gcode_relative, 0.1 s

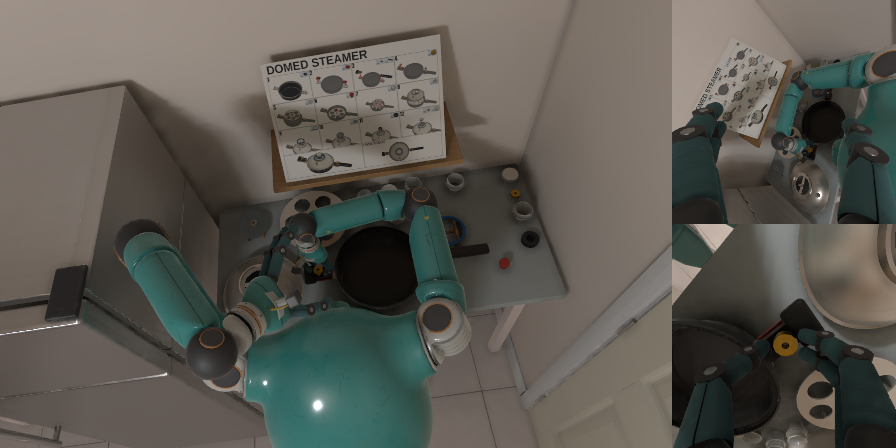R 346 44 947, -1 -1 -100, 59 81 -2, 31, tips 0 -24 146, 12 23 147, -12 24 147. L 103 10 1434, 70 -55 -45, -67 -29 -68, 126, tips 0 75 145, 12 -74 147, -12 -74 147. Base. Camera -279 -93 2178, 53 5 -85, -11 -99 -12

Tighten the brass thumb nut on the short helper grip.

T1 G91 G1 X0.0 Y0.0 Z0.0 A0.2 B0.1 C10.9 S31.0
